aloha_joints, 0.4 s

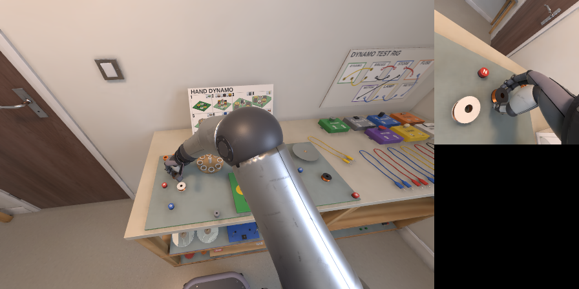R joints 135 -16 20 91 -122 18 94, 511 116 31, 0 0 -100, 54 84 0, 28, tips 13 18 105, 20 59 106, 5 59 105, -8 34 52. Torso joints 667. Base. Camera 133 -11 544, 72 -9 -69, -13 -99 0
[2.350, -0.271, 0.351, 1.591, -2.124, 0.317, 1.636, 0.35, 0.013, 0.018, 0.105, 0.020, 0.059, 0.106, 0.005, 0.059, 0.105, -0.008, 0.034, 0.052, 0.667, 0.000, 0.000, 0.000]

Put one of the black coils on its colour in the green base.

[2.529, -0.014, 0.361, 1.909, -2.155, 0.258, 1.499, 0.16, 0.013, 0.028, 0.103, 0.020, 0.053, 0.105, 0.005, 0.055, 0.104, -0.008, 0.034, 0.051, 0.666, 0.000, 0.000, 0.000]
